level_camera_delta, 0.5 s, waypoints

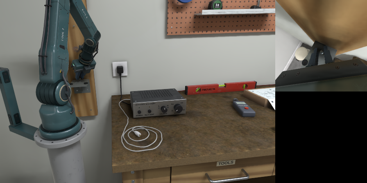R -318 267 1002, -45 77 46, 72 0 70, 19. Camera 1271, -1 34 94, 100 3 0

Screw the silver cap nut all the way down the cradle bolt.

R500500499501478501500
